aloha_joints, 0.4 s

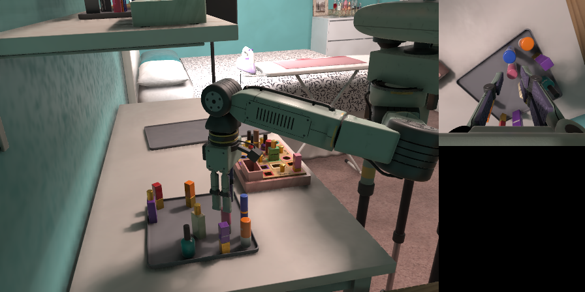R joints -44 100 78 102 -103 -99 -5, 713 -66 899, 0 -1 -100, 81 59 -1, 33. Torso joints 587. Base. Camera 1073 562 1344, -45 -80 -39, -86 50 -4
[-0.775, 1.750, 1.358, 1.772, -1.796, -1.732, -0.090, 0.28, 0.587, 0.000, 0.000, 0.000]

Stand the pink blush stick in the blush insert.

[-0.774, 1.738, 1.370, 1.782, -1.779, -1.722, -0.096, 0.28, 0.587, 0.000, 0.000, 0.000]
